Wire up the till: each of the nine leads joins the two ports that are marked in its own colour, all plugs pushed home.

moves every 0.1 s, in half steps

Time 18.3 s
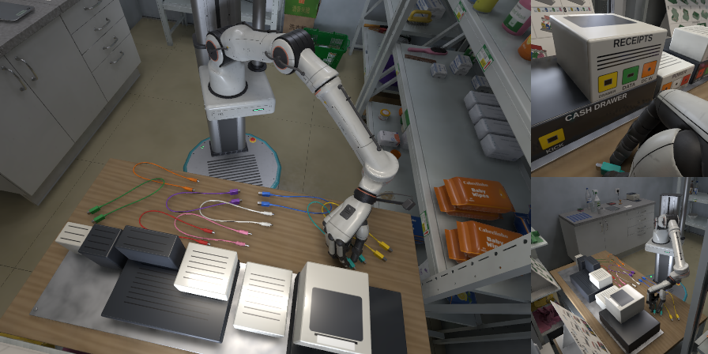C555 R574698310523587456412500453000t522551677i523580678m509562605r486557593l470555584e524602428

Rt501515495i502486494r500500496
Rt502516495i503485495m500500495r500500496l501501496
Rm500500495r500500496l501501496
Rt501514496r500501496
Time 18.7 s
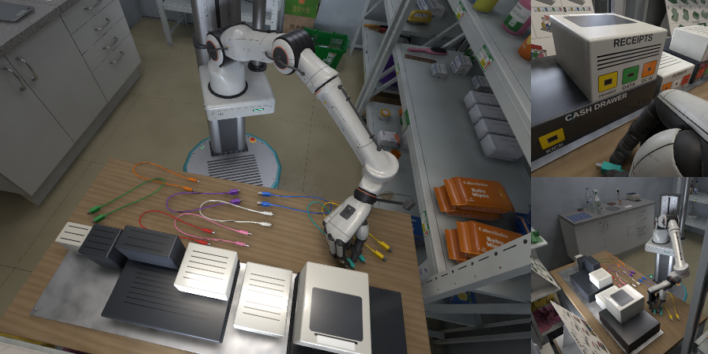C555 R574698310523587456412500453000t522552676i523580678m509562598r486557588l470556579e524602428

Rm500500496r500501496l500501497
Rm500500496r500501496l500501497
R497484502t502518494i502481493m500500496r500501496l500501497
R497460502t502519493i502480492m500500496r499501497l500501497
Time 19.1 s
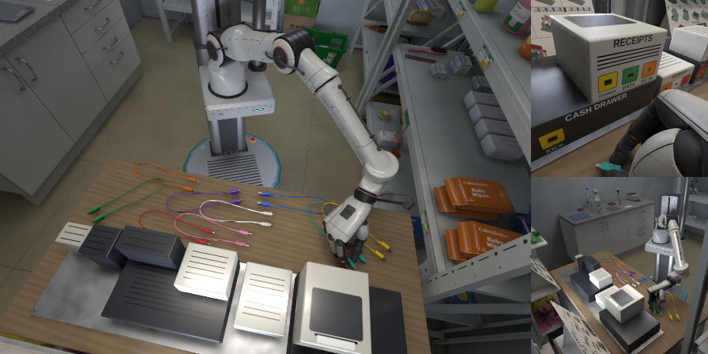C555 R574697310523587456412500453000t521552676i523579678m509562593r486558583l470558575e524601428

R492446503502502492500t502520493i503480492m500501497r499501497
R483456504504508481500m500501497r499502498l500501498
R479470504506512472500
R477480506508512468500
